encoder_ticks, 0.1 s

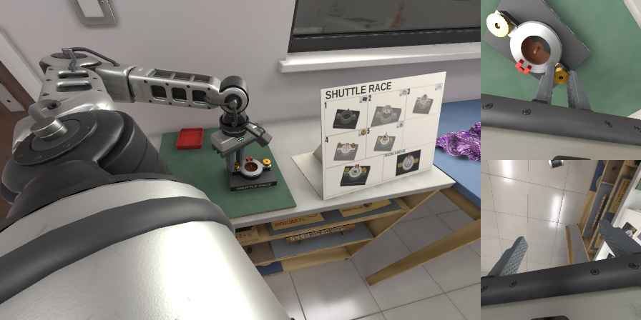R joints 143 37 -102 107 -44 98 -111, 317 -125 372, 0 0 -100, 0 100 0, 110. L joints 100 96 -110 130 -97 84 -51, 284 373 73, 0 0 -100, -100 -8 0, 21. Torso joints 353. Base. Head 55 45. Camera 87 67 449, 41 58 -70, 82 -58 0
3676,2466,890,3264,1549,3166,786,110,3188,3139,798,3531,944,2999,1473,21,353,0,0,2048,2673,2556

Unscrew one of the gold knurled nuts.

3676,2467,890,3263,1549,3167,785,110,3168,3136,817,3530,947,2995,1786,0,353,0,0,2048,2672,2556
